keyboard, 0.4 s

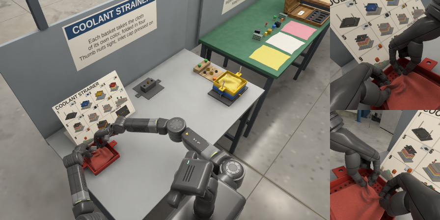R -366 1157 742, -18 95 -24, -92 -7 39, 0, tips 16 42 123, 23 56 125, 6 56 124, -10 43 56, -22 41 51. L -412 1158 689, 23 95 19, 45 7 -89, 3, tips 16 -41 123, 24 -59 124, 6 -59 125, -10 -43 57, -22 -42 52. Base. Camera 1188, 0 75 66, 100 0 0

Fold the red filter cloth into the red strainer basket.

R> a1 r1 w1 z30 thumb -1 -24 4 index 1 15 2 middle 0 14 3 ring 0 -2 7 little 0 -2 7 L> a3 r1 w2 z26 thumb 0 15 1 index 0 -8 1 middle 1 -9 1 ring 0 2 7 little 0 2 6
